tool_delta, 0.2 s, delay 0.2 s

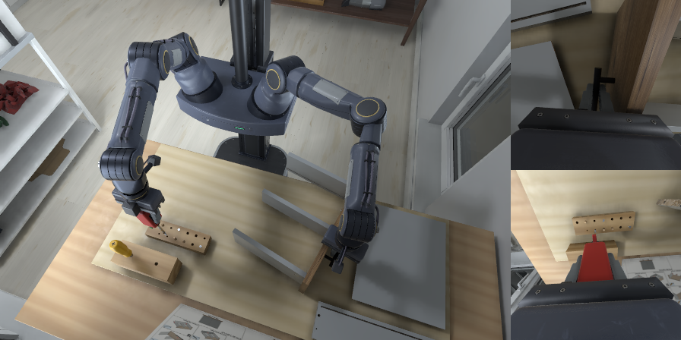R -304 763 306, -4 99 -13, 95 0 -31, 42. L 231 903 235, 0 100 -4, -84 2 55, 11. Base. Camera 988, -1 86 51, 100 2 0

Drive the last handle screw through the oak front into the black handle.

R500500495500500500490 L499500499500500500489 B500500500
